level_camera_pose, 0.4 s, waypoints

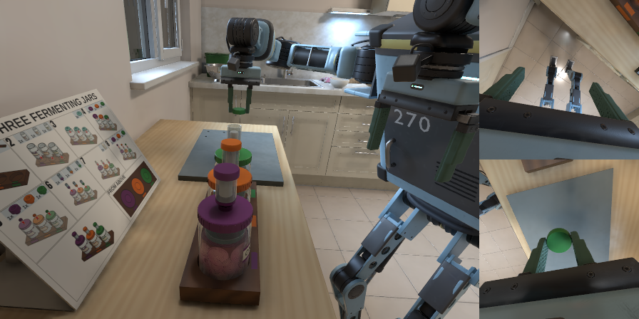R 7 185 782, 0 100 0, -100 0 3, 39. L 267 152 376, 0 100 0, -37 0 93, 110. Base. Camera 396, 2 41 91, 100 -5 0
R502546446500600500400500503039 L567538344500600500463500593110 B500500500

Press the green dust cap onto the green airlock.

R500539410499600500400499503030
